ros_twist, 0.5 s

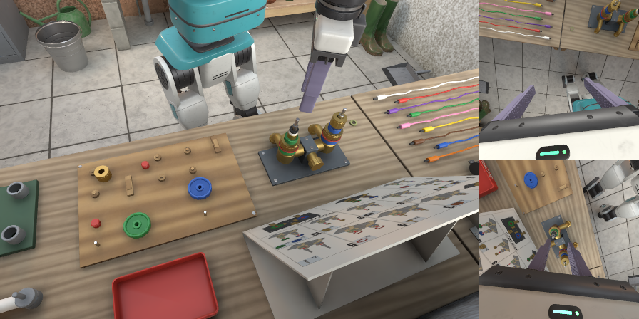R 527 -106 1058, 1 0 -100, -70 72 0, 44. L 341 229 1179, 0 0 -100, 0 -100 0, 128. Base. Camera 771 -459 1429, -43 36 -83, 57 82 6

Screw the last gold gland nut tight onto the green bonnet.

right_twist: {linear: {x: -0.099, y: -0.220, z: -0.027}, angular: {x: -0.01, y: -0.01, z: 0.08}}
right_gripper: {position: 0.044}
left_twist: {linear: {x: 0.000, y: 0.000, z: 0.000}, angular: {x: 0.00, y: 0.00, z: 0.00}}
left_gripper: {position: 0.128}
cmd_vel: {linear: {x: 0.000, y: 0.000}, angular: {z: 0.000}}
